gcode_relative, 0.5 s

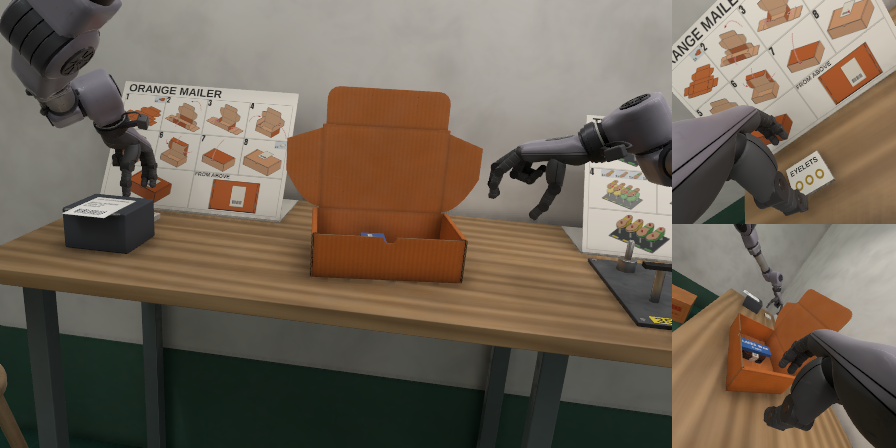R 344 -178 145, 11 32 -94, 32 89 34, 58, tips 15 10 124, 24 83 125, 5 83 125, -11 40 66, -27 38 59. L 469 559 72, 0 -1 -100, -100 -1 0, 79, tips 15 0 124, 25 -94 125, 5 -94 126, -11 -40 66, -27 -37 59. Base. Camera -625 -18 371, 95 14 -29, 16 -99 6

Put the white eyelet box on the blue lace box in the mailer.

T1 G91 G1 X0.0 Y0.0 Z0.0 A0.0 B0.0 C0.0 S57.4
T2 G91 G1 X-0.9 Y-0.3 Z-16.0 A0.0 B0.0 C-0.2 S79.1
